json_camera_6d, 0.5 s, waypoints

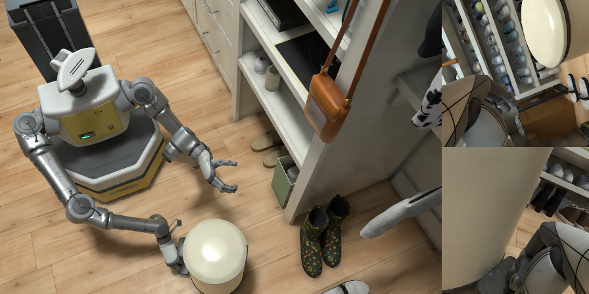R -177 528 1733, 30 59 75, 21 73 -66, 0, tips 23 48 87, 19 51 134, 6 47 80, -11 43 72. L 44 113 1433, 94 21 26, 6 -87 49, 87, tips 10 1 134, 25 -102 136, 7 -102 136, -11 -103 131. Camera 1823, -1 -49 -87
{"right": {"position": [-0.177, 0.528, 1.733], "rotation": [0.932, -0.351, -0.091, 0.209, 0.725, -0.656], "gripper": 0.000, "thumb": [0.023, 0.048, 0.087], "index": [0.019, 0.051, 0.134], "middle": [0.006, 0.047, 0.080], "ring": [-0.011, 0.043, 0.072]}, "left": {"position": [0.044, 0.113, 1.433], "rotation": [-0.329, 0.448, 0.831, 0.058, -0.869, 0.491], "gripper": 0.087, "thumb": [0.010, 0.001, 0.134], "index": [0.025, -0.102, 0.136], "middle": [0.007, -0.102, 0.136], "ring": [-0.011, -0.103, 0.131]}}

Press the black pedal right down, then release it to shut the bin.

{"right": {"position": [-0.177, 0.526, 1.731], "rotation": [0.932, -0.351, -0.091, 0.209, 0.725, -0.656], "gripper": 0.000, "thumb": [0.023, 0.048, 0.087], "index": [0.019, 0.052, 0.135], "middle": [0.006, 0.047, 0.080], "ring": [-0.011, 0.043, 0.071]}, "left": {"position": [0.044, 0.113, 1.433], "rotation": [-0.329, 0.448, 0.831, 0.058, -0.869, 0.491], "gripper": 0.087, "thumb": [0.011, 0.001, 0.134], "index": [0.025, -0.102, 0.136], "middle": [0.006, -0.102, 0.136], "ring": [-0.011, -0.103, 0.131]}}
